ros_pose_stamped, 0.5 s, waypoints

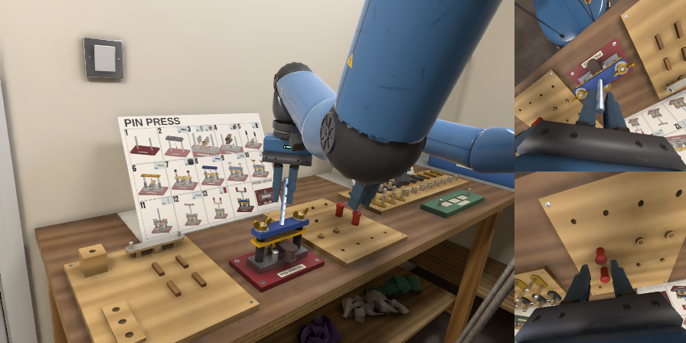R 489 -301 877, 26 -1 -97, 5 100 0, 38. L 474 -6 955, 0 0 -100, 70 72 0, 17. Base. Camera 1 451 1204, 74 -60 -30, -61 -79 7
right_pose: {position: {x: 0.4886, y: -0.3014, z: 0.8772}, orientation: {x: 0.024, y: 0.991, z: -0.004, w: 0.131}}
right_gripper: {position: 0.0378}
left_pose: {position: {x: 0.4745, y: -0.0056, z: 0.9551}, orientation: {x: 0.377, y: 0.926, z: -0.001, w: 0.001}}
left_gripper: {position: 0.0173}
base: {forward: 0.0000, left: 0.0000, turn_left: 0.000}

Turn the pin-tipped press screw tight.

right_pose: {position: {x: 0.4884, y: -0.2995, z: 0.8775}, orientation: {x: 0.024, y: 0.991, z: -0.005, w: 0.131}}
left_pose: {position: {x: 0.4493, y: 0.0066, z: 0.9548}, orientation: {x: 0.373, y: 0.928, z: 0.000, w: 0.000}}
left_gripper: {position: 0.0159}
base: {forward: 0.0002, left: 0.0007, turn_left: 0.003}
